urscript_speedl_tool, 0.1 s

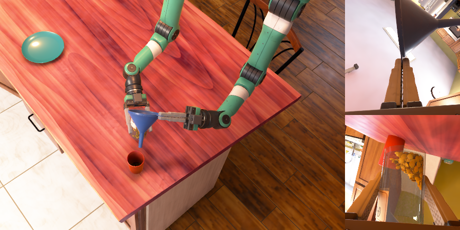R -48 1264 691, 19 25 -95, 95 20 25, 68. L 31 1081 644, -89 -41 -19, -10 60 -79, 1. Base. Camera 1355, 5 86 51, 100 -6 0

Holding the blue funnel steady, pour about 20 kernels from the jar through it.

speedl(in_tool([0.000, 0.000, 0.000, 0.00, 0.00, 0.00]), a=5) # right
rq_move(70) # right
speedl(in_tool([-0.041, 0.069, -0.003, -0.11, -0.22, -0.64]), a=5) # left
rq_move(255) # left
set_base([0.000, 0.000, 0.00])
